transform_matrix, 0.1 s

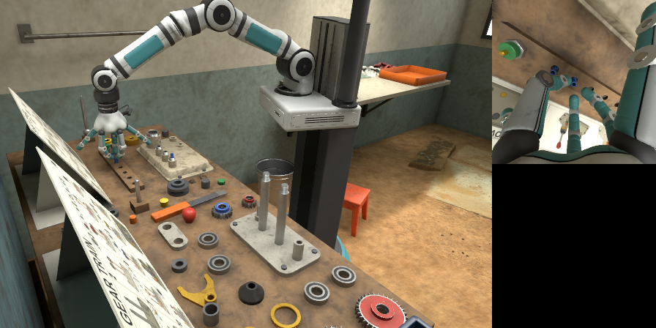R 727 107 52, 0 -1 -100, -2 100 -1, 25, tips 0 -21 147, 113 -37 129, 12 16 147, -12 17 146, -113 -37 129. Base. Camera 588 1258 572, -24 -86 -45, -97 25 4
matrix: -1.000 -0.020 -0.002 0.727 -0.020 1.000 -0.005 0.107 0.002 -0.005 -1.000 0.052; gripper: 0.025; thumb: 0.000 -0.021 0.147; index: 0.113 -0.037 0.129; middle: 0.012 0.016 0.147; ring: -0.012 0.017 0.146; little: -0.113 -0.037 0.129
base: 0.000 0.000 0.000

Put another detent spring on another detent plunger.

matrix: -1.000 -0.020 -0.003 0.727 -0.020 1.000 -0.005 0.106 0.003 -0.005 -1.000 0.048; index: 0.112 -0.036 0.130; ring: -0.012 0.016 0.147
